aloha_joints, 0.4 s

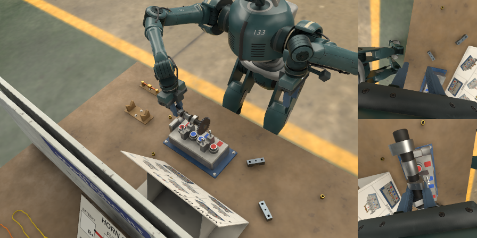R joints 112 16 -107 75 -62 80 -36, 523 -39 196, 0 12 -99, -100 0 0, 20. L joints 135 70 -99 115 -61 113 -41, 331 319 315, 1 -1 -100, 100 0 1, 40. Torso joints 332. Base. Camera 1056 628 1141, -41 -51 -76, -66 73 -14
[2.360, 1.227, -1.720, 1.999, -1.062, 1.976, -0.713, 0.36, 1.960, 0.285, -1.872, 1.307, -1.091, 1.399, -0.627, 0.19, 0.332, 0.000, 0.000, 0.000]

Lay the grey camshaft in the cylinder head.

[2.362, 1.228, -1.719, 2.001, -1.060, 1.976, -0.710, 0.36, 1.899, 0.099, -1.877, 1.201, -1.096, 1.331, -0.556, 0.00, 0.332, 0.000, 0.000, 0.000]
